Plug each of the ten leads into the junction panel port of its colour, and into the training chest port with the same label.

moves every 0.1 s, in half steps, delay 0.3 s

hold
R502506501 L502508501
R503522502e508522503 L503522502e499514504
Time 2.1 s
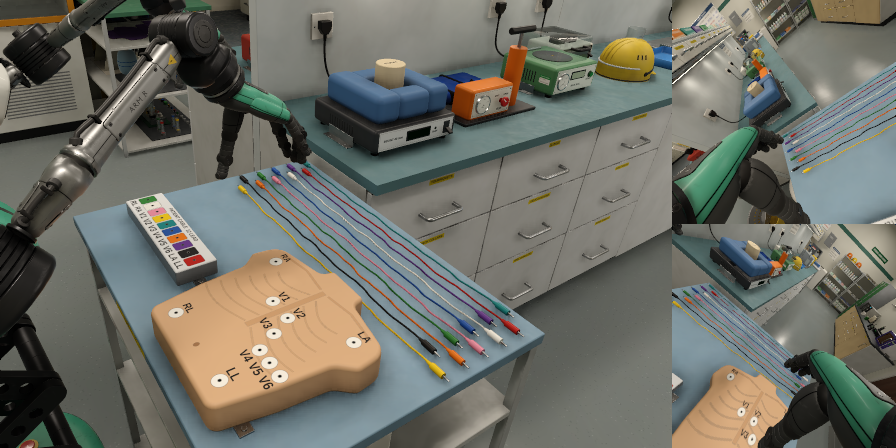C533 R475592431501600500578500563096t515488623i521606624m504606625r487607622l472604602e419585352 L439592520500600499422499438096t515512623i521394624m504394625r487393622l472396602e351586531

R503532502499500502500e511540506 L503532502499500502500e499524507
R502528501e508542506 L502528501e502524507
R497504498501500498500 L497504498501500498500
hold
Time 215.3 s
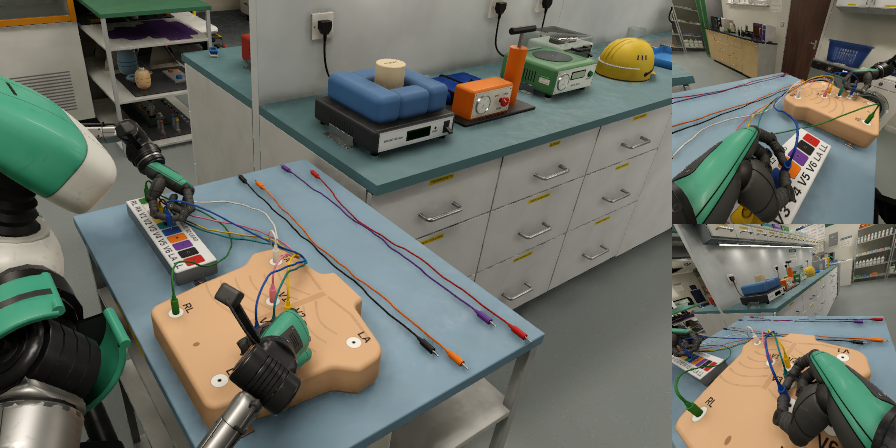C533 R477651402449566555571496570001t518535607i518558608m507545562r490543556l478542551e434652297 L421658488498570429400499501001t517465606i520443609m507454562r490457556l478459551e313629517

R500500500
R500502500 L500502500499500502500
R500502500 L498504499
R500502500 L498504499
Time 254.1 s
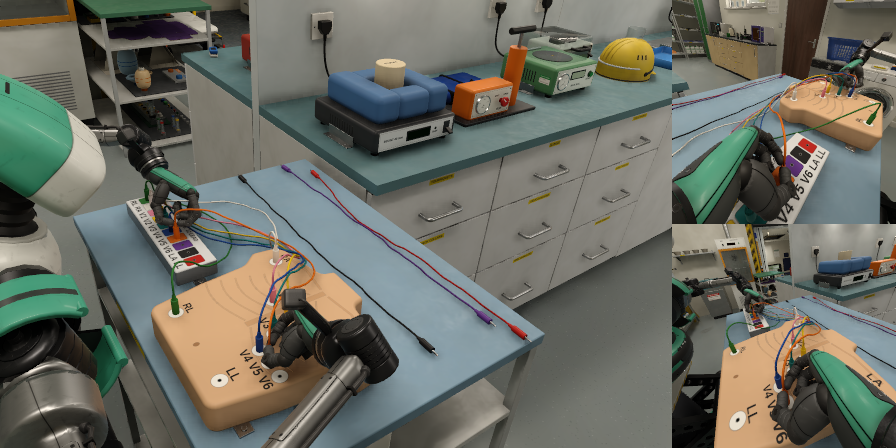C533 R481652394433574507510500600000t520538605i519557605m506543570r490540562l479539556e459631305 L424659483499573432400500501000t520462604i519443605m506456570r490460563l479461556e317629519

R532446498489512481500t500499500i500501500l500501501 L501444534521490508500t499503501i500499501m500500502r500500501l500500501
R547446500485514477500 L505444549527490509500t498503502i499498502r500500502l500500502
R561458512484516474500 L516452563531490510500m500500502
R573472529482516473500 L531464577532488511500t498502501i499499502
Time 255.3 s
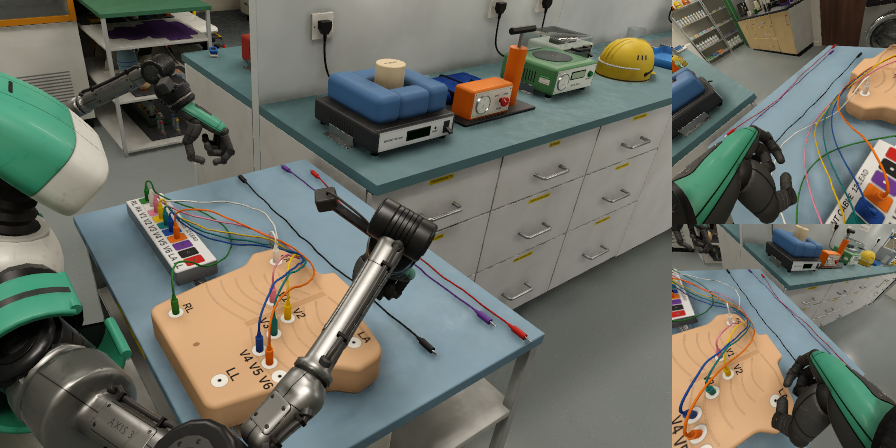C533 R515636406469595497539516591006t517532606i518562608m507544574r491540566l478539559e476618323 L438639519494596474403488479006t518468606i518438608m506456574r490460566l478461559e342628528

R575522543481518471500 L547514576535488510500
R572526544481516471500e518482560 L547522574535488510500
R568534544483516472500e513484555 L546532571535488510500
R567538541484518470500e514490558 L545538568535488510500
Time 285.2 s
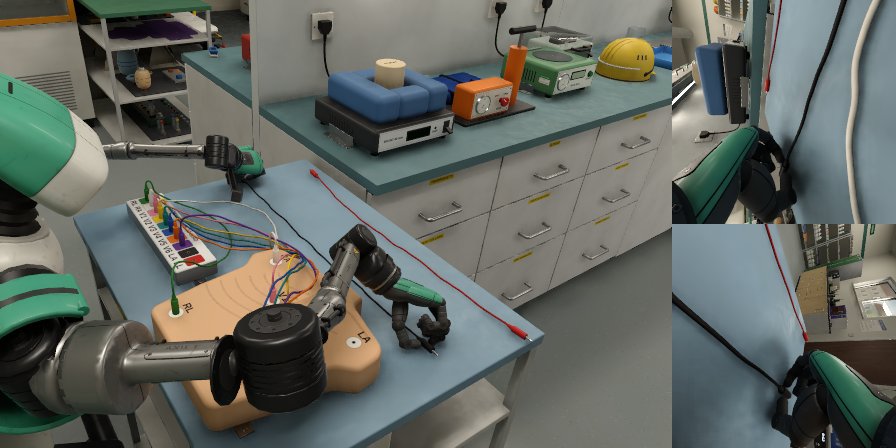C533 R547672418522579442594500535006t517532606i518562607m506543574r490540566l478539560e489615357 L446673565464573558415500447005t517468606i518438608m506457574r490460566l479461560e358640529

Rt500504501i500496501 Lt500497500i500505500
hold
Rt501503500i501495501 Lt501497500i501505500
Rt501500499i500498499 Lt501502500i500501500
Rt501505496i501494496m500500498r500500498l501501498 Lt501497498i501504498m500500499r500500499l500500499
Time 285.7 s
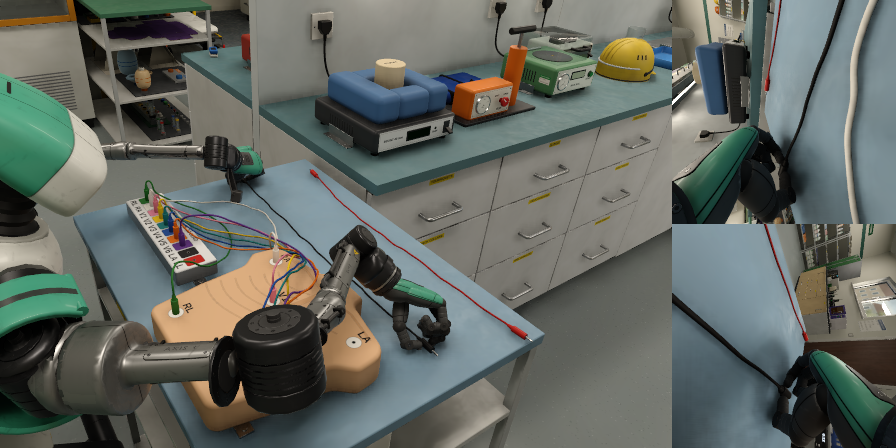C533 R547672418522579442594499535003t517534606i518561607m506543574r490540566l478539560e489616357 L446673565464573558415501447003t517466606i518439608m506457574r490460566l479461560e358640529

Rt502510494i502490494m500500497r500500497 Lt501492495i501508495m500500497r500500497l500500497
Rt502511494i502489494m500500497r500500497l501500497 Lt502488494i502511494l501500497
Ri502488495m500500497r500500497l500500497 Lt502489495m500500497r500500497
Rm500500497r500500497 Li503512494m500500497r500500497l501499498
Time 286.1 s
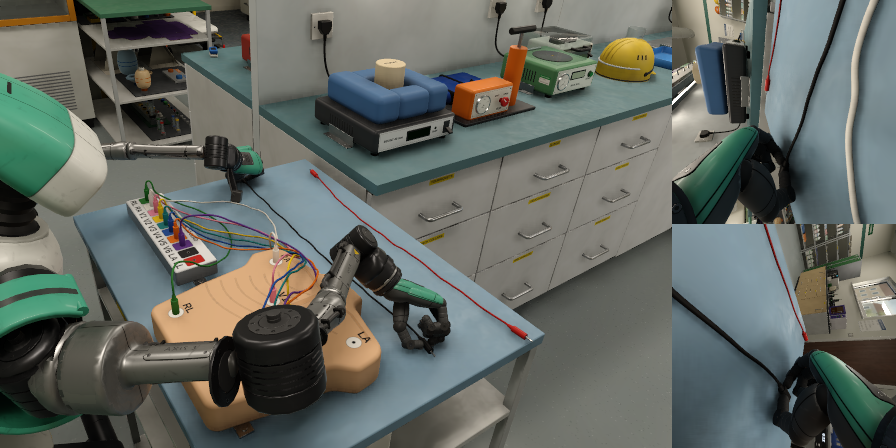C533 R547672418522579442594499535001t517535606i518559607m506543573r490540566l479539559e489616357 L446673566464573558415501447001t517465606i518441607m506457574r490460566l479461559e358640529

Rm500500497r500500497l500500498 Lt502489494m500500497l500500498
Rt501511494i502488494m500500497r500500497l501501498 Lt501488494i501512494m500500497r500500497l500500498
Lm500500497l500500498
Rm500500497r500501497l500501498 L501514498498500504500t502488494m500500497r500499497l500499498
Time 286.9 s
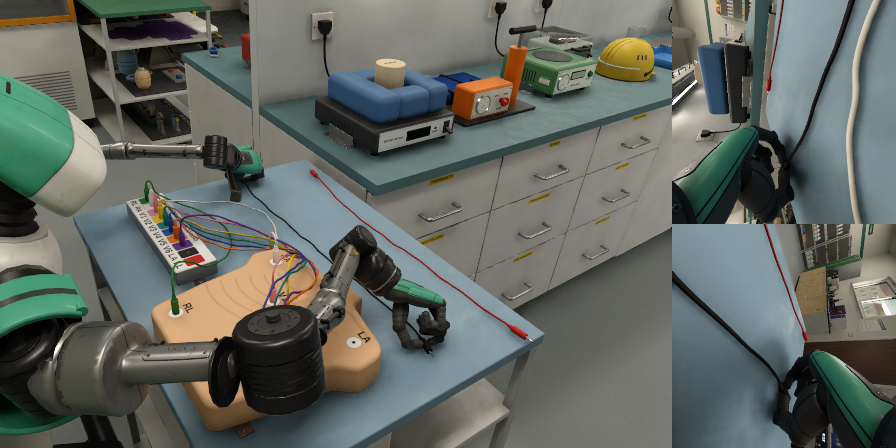C533 R547672418522579442594499535000t518536606i518559607m507543566r490540558l479541553e489616357 L446673565465573558415501447000t516464606i522443607m507457566r491460559l479460553e358640529

Lt504488493m500499499r500498499l500499499
Rm500501499r500502499l500500499
L502500501500500500500
hold
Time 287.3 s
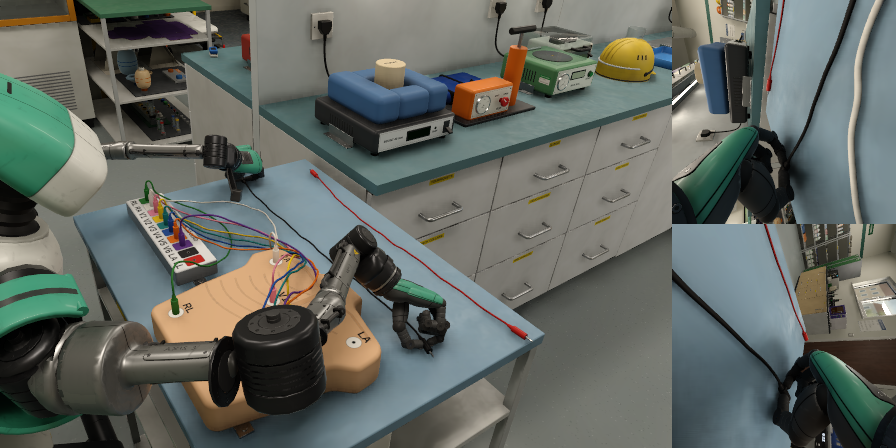C533 R547672418522579442594499535001t518535606i518558607m507544563r490541557l478542552e489616357 L446673565465573558415501447000t516464606i522443607m507456563r490459557l478459552e357640529

hold
hold
Lt502491495i499510494
Lt500497499i499503499
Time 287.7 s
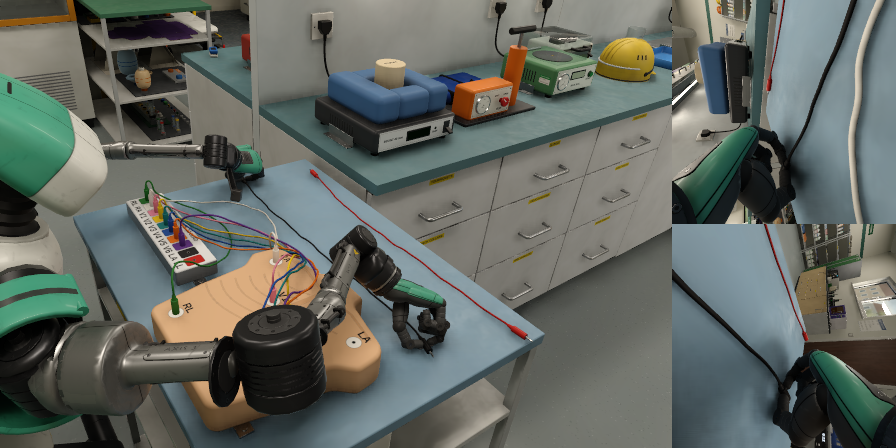C533 R547672418522579442594500535001t518535606i518558607m507545562r490543556l478542551e489616357 L446673565465573558415502447001t518464606i522443607m507455562r490457556l478458551e357640529

Lt500501500i501500500
Lt500501500i501499500
Lt500502500i501498500
Lt500502500i500498500
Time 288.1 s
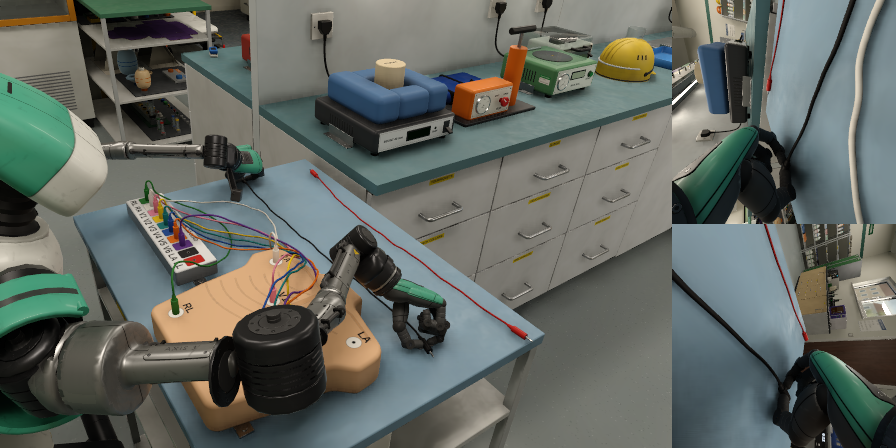C533 R547672418522579442594500535001t518535606i518558607m507545562r490543556l478542551e489616357 L446673566465573558415501447001t518465606i521442608m507455562r490457556l478458551e357640529

Li500498500
hold
L500498500
L500484500499500502500t500499500
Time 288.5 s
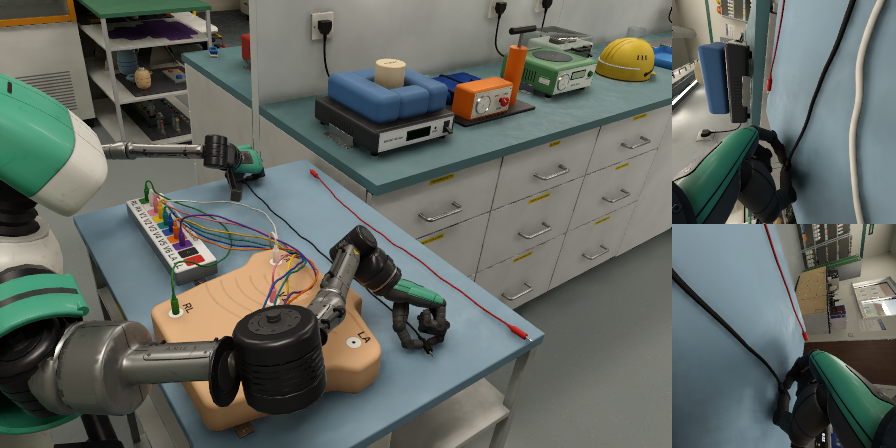C533 R547672418522579442594500535001t518535606i518558607m507545562r490543556l478542551e489616357 L446673565465573558415501447004t518467606i522441608m507455562r490457556l478458551e357640529

L500466500i499499500m500501503r500501502l500501501
L500456500499500502500t499500500i498499500m500501506r500503503l501502505
L500456500i498499500r500502506l500501503
L500472500i498500500m500500506r500501504l501502505
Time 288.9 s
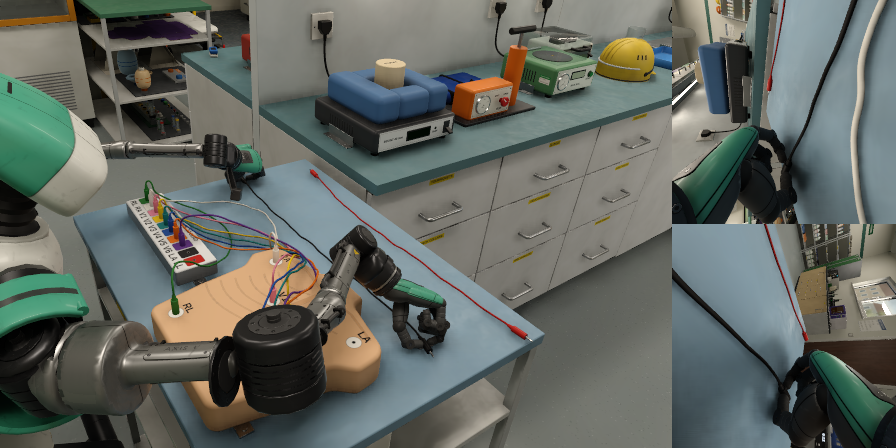C533 R547672418522579442594500535001t518535606i518558607m507545562r490543556l478542551e489616357 L446670566465573558415501447005t518467606i522439608m507455563r490457556l478458551e358639529

Li498500500m500500506l500501504
Lr500500502
Lr500500502l500500502
L503504499r500500502
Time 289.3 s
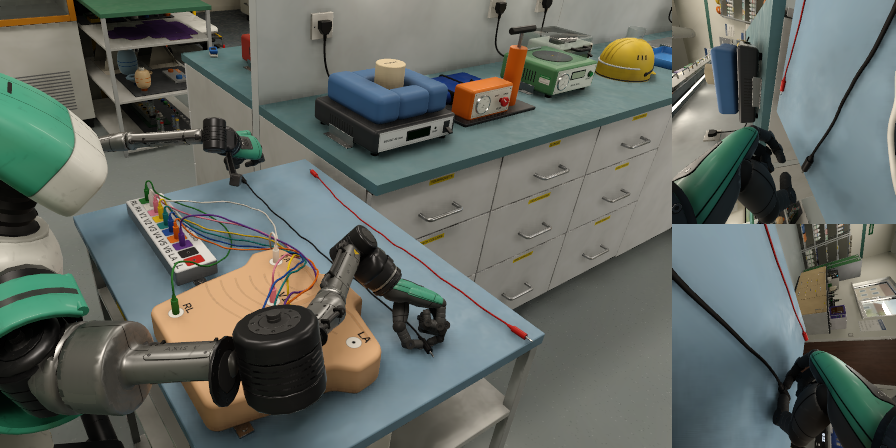C533 R547672418522579442594500535001t518535606i518558607m507545562r490543556l478542551e489616357 L446663565464573558415500447005t517467606i519438608m507456569r490460561l478460555e358637529

L504522495500502500500r500500502l501500501
L506538492500506500500r500500502
L503540495500506500500
Rt501511495i503488493 L501534498500504500500m500500501
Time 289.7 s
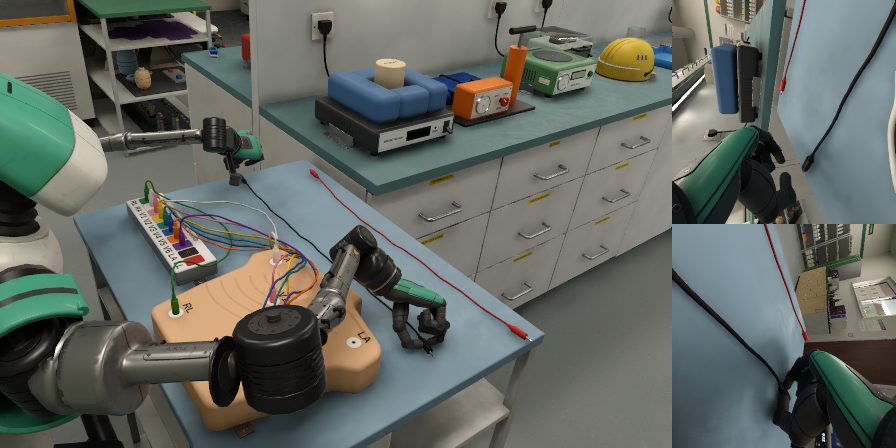C533 R547672418522579442594500535001t518535606i518558607m507545562r490543556l478542551e489616357 L446664565464573558415500447005t517467606i518438608m507456573r490460564l478461559e358638529

L498528504
L499524506
Rt502512495i496491495
hold
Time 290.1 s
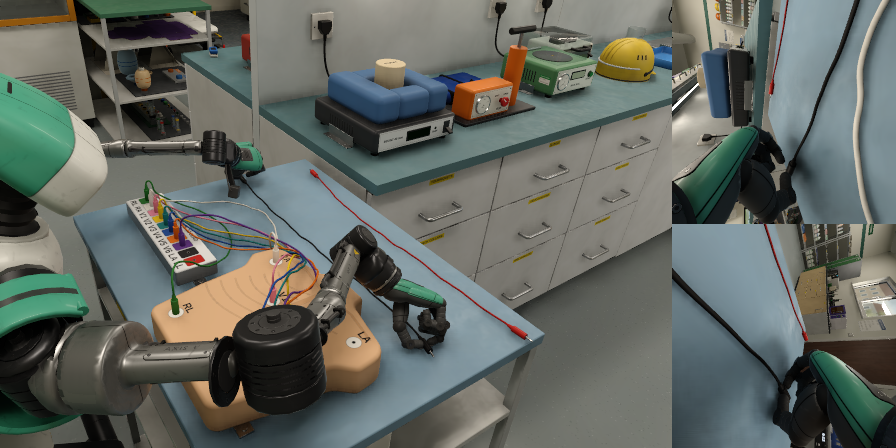C533 R547671418522579442594499535000t517536606i524557606m507545562r490543556l478542551e489615357 L446672564466573559413500450005t517467606i518438608m507456574r490460566l479461559e357640529

Lt501498501i500502501
Rt504512494i499489493 Lt500496501i500504501
L499506502t501496501
Li501505500
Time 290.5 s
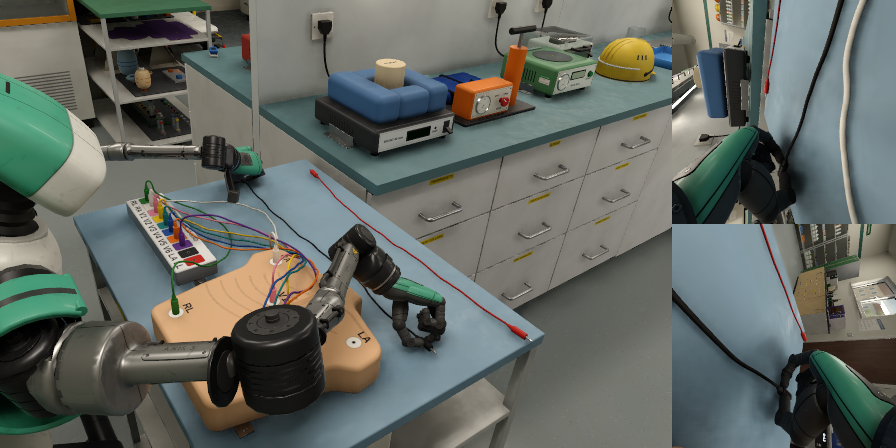C533 R546672418522579443594499535000t515536606i522557607m507545562r490543556l478542551e489615357 L446673565467573559413501450005t517467606i518439607m507456574r490460566l479461559e356641529

Lt501500499i500502499
Lt501495496i501507496m500500497r500499498l500500498
Lt502490494i502511494r500500497
Lt502489494i502511494m500500497r500500497l501500497
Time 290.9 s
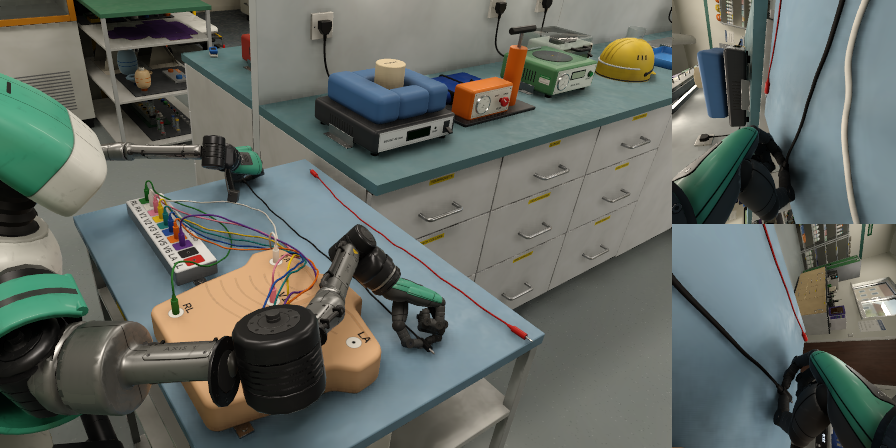C533 R547672418522579443594499535001t517535606i521557607m507545562r490543556l478542551e489615357 L446673565467573559413501450001t517464607i518441608m507456574r490460566l479461559e356641529

Lt502488494i502512494m500500497r500500497
Lm500500497r500500497l501500498
Lm500500497r500500497l500500498
Lm500500497r500500497l500500498
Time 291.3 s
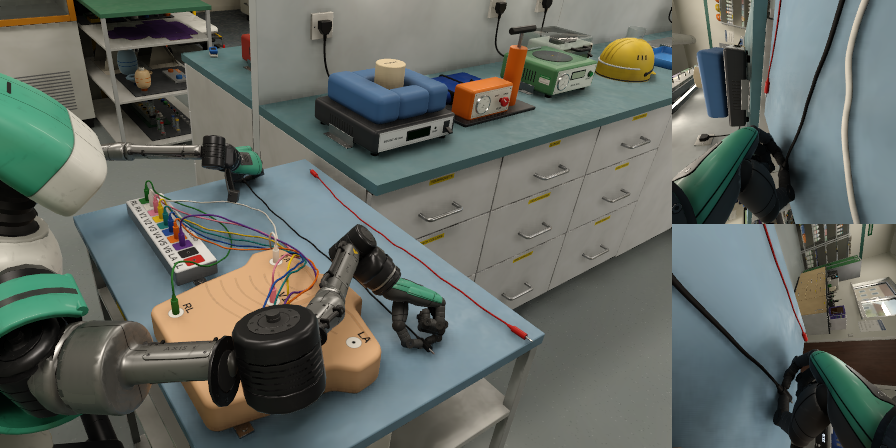C533 R547672418522579443594499535001t517535606i521557607m507545562r490543556l478542551e489615357 L446673565467573559413501450001t517465606i518442607m507456571r490460563l479461557e356641529

hold
R502502501500500500500 Lm500500497r500499498l500499498
hold
Lm500500497r499499498l500499498
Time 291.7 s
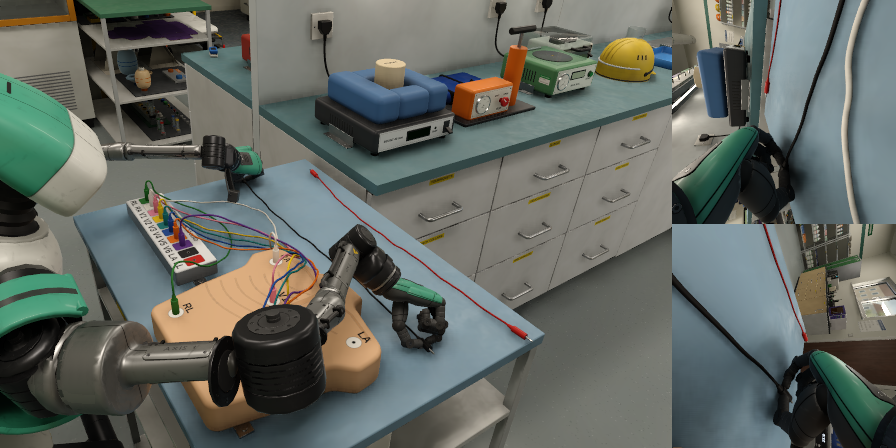C533 R547672418522579443594499535001t517535606i521557607m507545562r490543556l478542551e489615357 L446673565467573559413501450001t517464606i518442607m507456567r491460559l479461554e356641529

Rt504513493
R502500501500500500500
Lm500499499r500498499l500499499
hold
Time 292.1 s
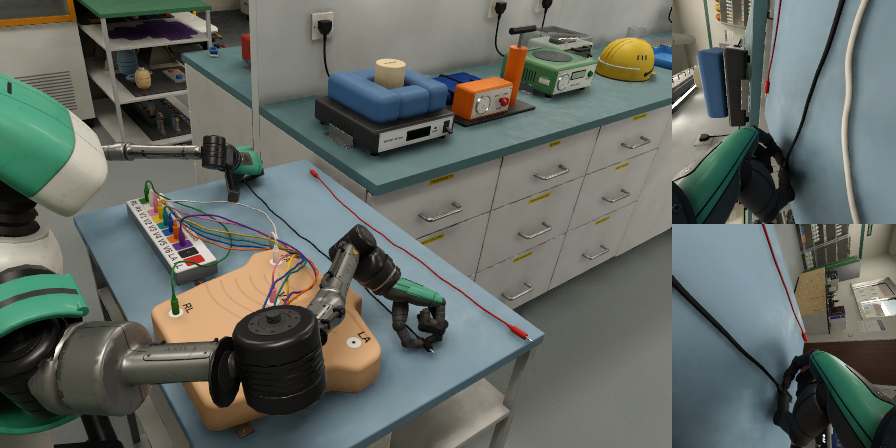C533 R547672418523579443594499535001t517535606i521557607m507545562r490543556l478542551e489615357 L446673565467573559413501450001t517465606i518442607m507456564r490459557l479459552e356641529

hold
Ri500489494
Rt501506497i500495497 L500500500
R500498500t499500500i501500500 L500494500
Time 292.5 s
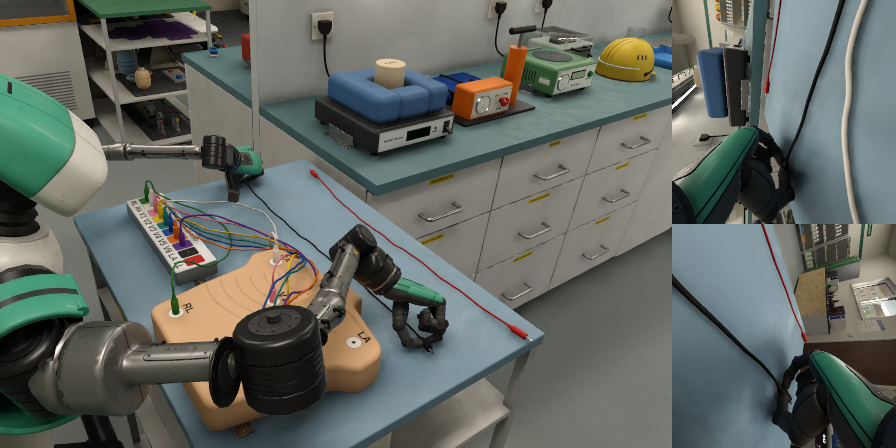C533 R547672419523579443593499536001t518535606i521557607m507545562r490543556l478542551e489615357 L446673565467573559413501450001t517465606i518442607m507455562r490457556l478458551e356641529

R499484497499502502500t499499500i502501500 L500490500
R500466496t500498500i501502500 L501484498t501491496i501508496
R499454497t500498500 L498484499t501495497i501505497
R498456499 L498486499
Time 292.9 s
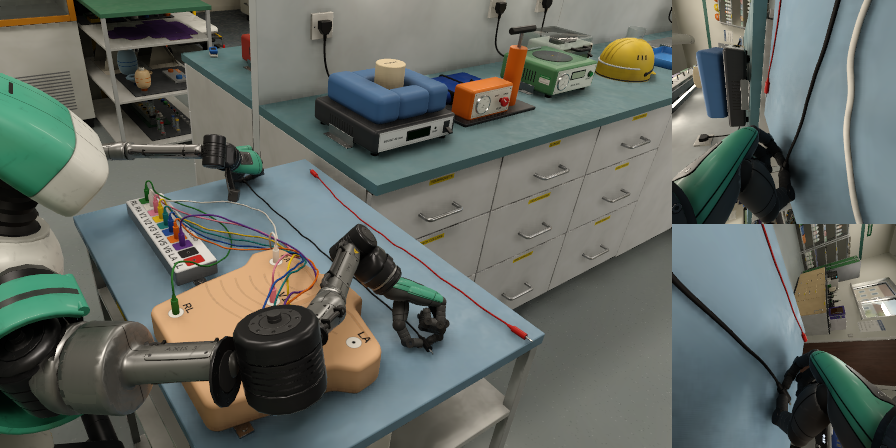C533 R547672419522579443594499535002t518535607i520558607m507545562r490543556l478542551e489615357 L446673565466573559413500450001t517465606i518442608m507455562r490457556l478458551e356641529

R500474500i499502500m500499505r500498504l500498504 L500492500
Ri498502501m500498507r500499503l500499503
R500500500m500499508r500498506l501498506
Rt499500500m500500506r500499504l501500503
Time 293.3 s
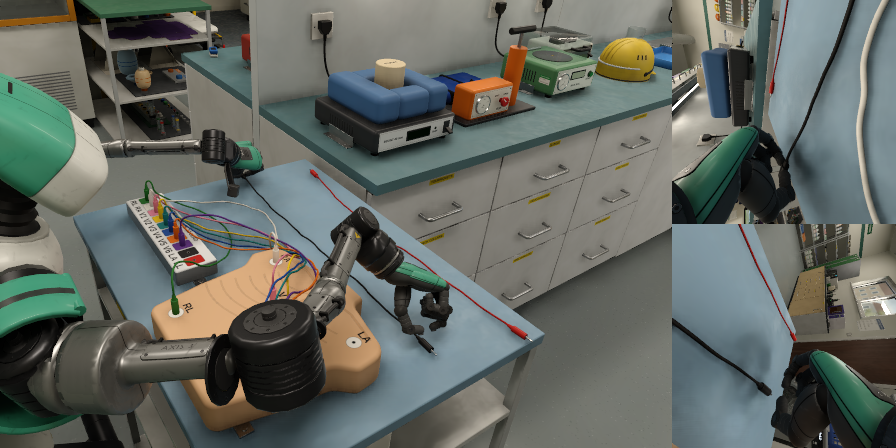C533 R547663418522579443594500535005t518532607i521560607m507545562r490543556l478542551e488613356 L446670565466573559413500450002t518465606i518442607m507455562r490457556l478458551e356640529

R497502501i499501500m500500504r500500504l500500503
R496520505500502500500m500500503r500500502l500500502
R495538506500506500500r500500502
R498540504r500500502
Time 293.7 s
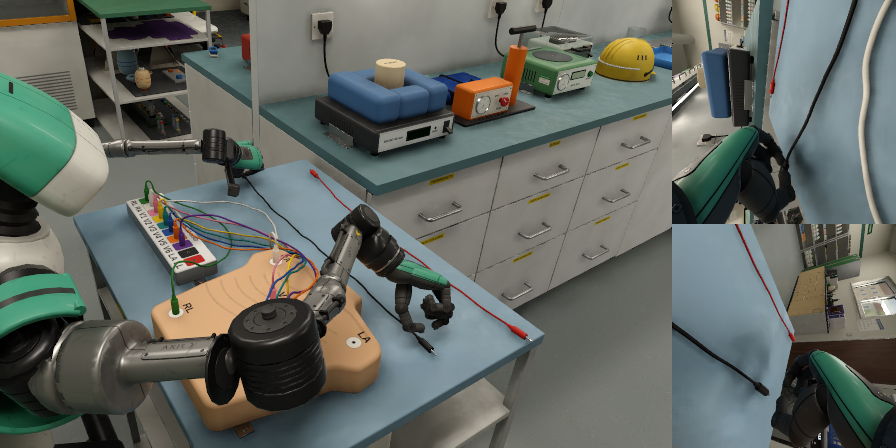C533 R547662418521579443594500535005t517532607i518562608m507543572r490541563l478540557e488613356 L446670565466573559413500450002t518465606i518442607m507455562r490457556l478458551e357640529

R500532500r500500502l501500501e504508511
R500526496r500499501e501502503
R501522494500500500500r500499501
R503512495
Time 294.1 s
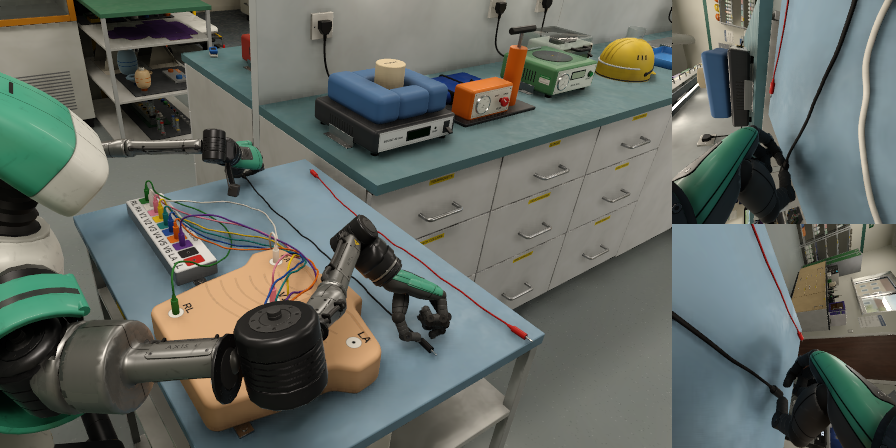C533 R546670419520579442595500532006t517532607i518562608m507543574r490541565l478539559e489615358 L446670565466573559413500450002t518465606i518442607m507455562r490457556l478458551e357640529

hold
hold
Rt501502500i500498500
Rt501504500i501496501
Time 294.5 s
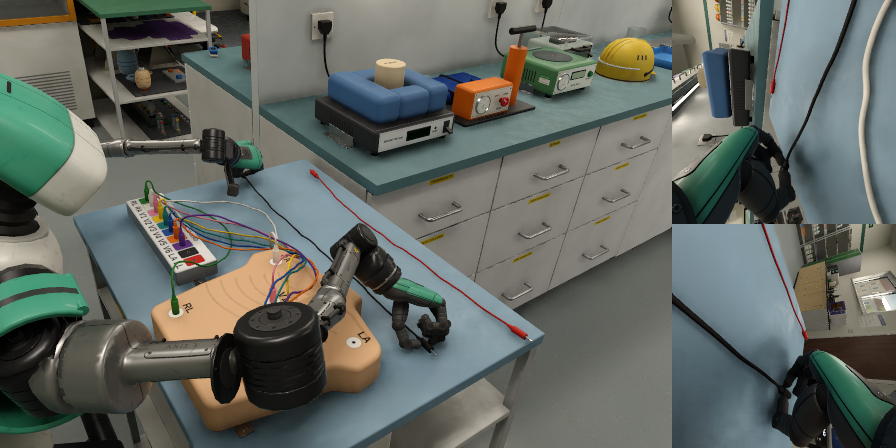C533 R546672418520579442595499532005t517532606i518562607m507543574r490540566l479539559e489616358 L446670565466573559413500450002t518465606i518442607m507455562r490457556l478458551e357640529

hold
Ri500496501
Rt500500499i500498499
Rt501505496i501494496m500500497r500500497l500500498
Rt501510494i502490494
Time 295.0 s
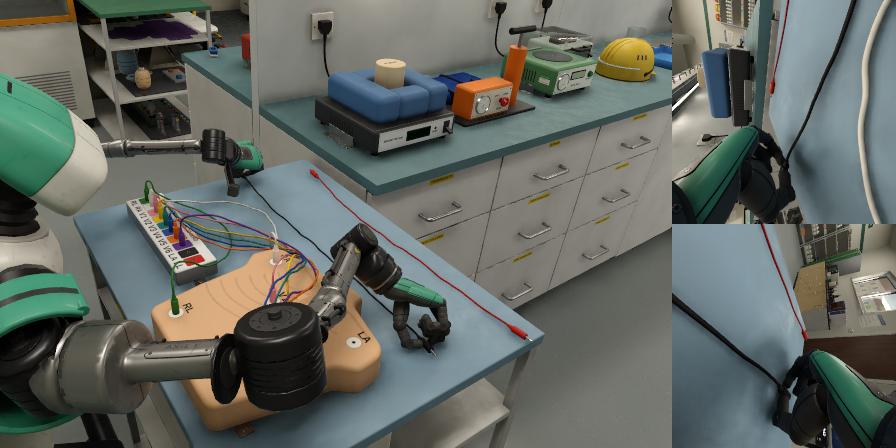C533 R547672418520579442595499532002t517535606i519560608m507543574r490540566l479540559e489616358 L446670565466573559413500450002t518465606i518442607m507455562r490457556l478458551e357640529

Rt501511495i502490495m500500497r500500497l501500497
Ri502489495m500500497r500500497
Rm500500497r500500497l501500498
R498506499t502511494i502488494m500500497r500500497l500500498
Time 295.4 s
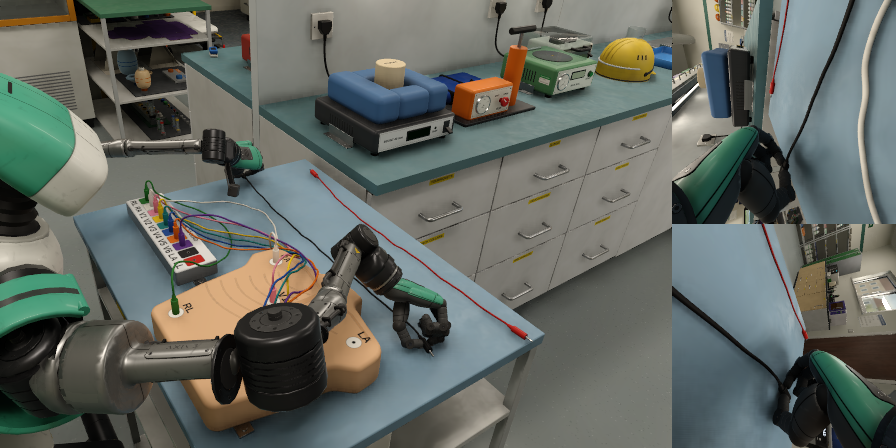C533 R547672418520579442595499532001t517535605i518559606m507543572r490540564l479540558e489616358 L446670565466573559413500450002t518465606i518442607m507455562r490457556l478458551e357640529

Rt502512494m500500497r500500497l500500498
hold
Rm500500497r500501498l500501498
hold
